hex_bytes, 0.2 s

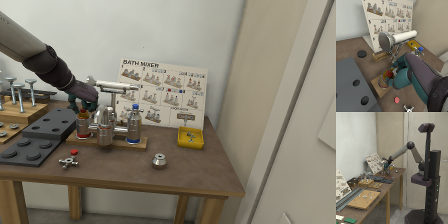R -258 285 657, -17 94 31, 85 -2 53, 16, tips 16 25 124, 15 68 126, 6 44 74, -10 40 66, -22 39 60. Base. Camera 407, 4 36 93, 99 -12 0

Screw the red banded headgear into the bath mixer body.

80380980688C81E63FD6E7F480880E800800800800800800800800800800800800800800800
